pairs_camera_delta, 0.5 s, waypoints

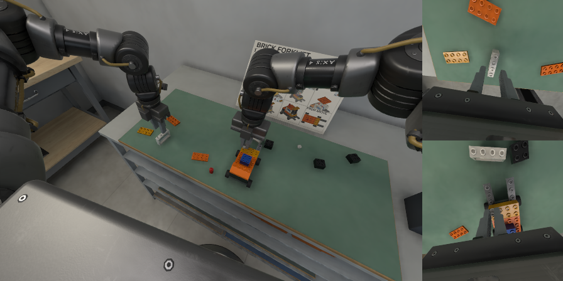R 123 13 615, 0 62 79, 88 37 -29, 8. L -199 -50 662, 0 62 78, 83 44 -35, 29. Base. Head 19 52. Camera 584, 0 -62 -78

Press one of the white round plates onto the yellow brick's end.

R: position x=+0 y=+0 z=+0 rotation rx=-0.4 ry=+0.0 rz=+0.0 grip=+15 | L: position x=+1 y=-1 z=+1
